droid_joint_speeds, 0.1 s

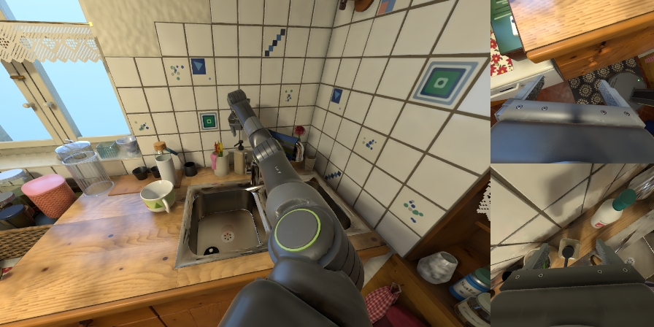R joints 58 62 47 -159 103 42, 557 -724 228, 10 -39 -91, -97 -25 0, 93. L joints 37 26 77 -125 97 -58, 634 251 13, 21 -50 -84, -93 -36 -1, 110. Torso joints 867. Camera 108 -76 555, 48 -70 -54, -83 -56 0

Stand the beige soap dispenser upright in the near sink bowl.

[-0.30, -0.06, 0.36, 0.14, -0.04, 0.22, 0.50, 0.00, 0.00, 0.01, -0.01, 0.00, 0.01, 0.00, 0.000]
